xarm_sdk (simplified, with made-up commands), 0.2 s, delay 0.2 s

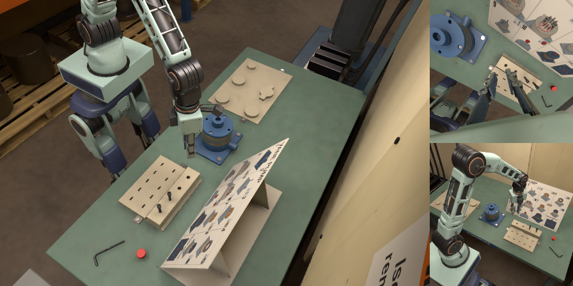R 473 -142 168, 0 1 -100, 73 -68 0, 26. Base. Camera 809 -616 924, -29 55 -78, 86 51 4
arm.set_servo_cartesian([472.6, -141.7, 168.4, -179.8, -0.5, 47.0])
arm.set_gripper_position(161)
base.move(0.0, 0.0, 0.0)

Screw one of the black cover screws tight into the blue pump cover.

arm.set_servo_cartesian([474.4, -210.8, 159.4, -180.0, -0.2, 65.0])
base.move(-0.2, 0.0, 0.0)
